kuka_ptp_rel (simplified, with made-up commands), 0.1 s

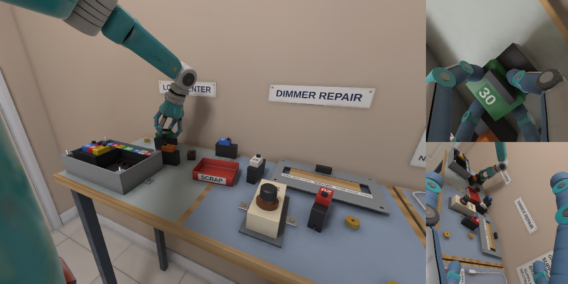R joints 19 54 -3 107 136 -70 25, 403 -236 1166, 3 100 -7, 100 -3 4, 126, tips 0 -73 123, 72 0 123, 0 72 123, -72 0 123. L joints 76 73 -112 60 -82 69 31, 437 661 931, -20 34 -92, 87 49 -1, 33, tips 0 22 123, 27 0 123, 0 -25 123, -30 0 123. Torso joints 518. Base. Head 48 22. Camera 139 70 1150, 62 69 -37, 74 -67 0

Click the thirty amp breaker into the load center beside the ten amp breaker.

L: PTP_REL {A1 2.37, A2 3.92, A3 -0.41, A4 5.68, A5 -1.69, A6 1.17, A7 1.36}
L: GRIP(18.6)
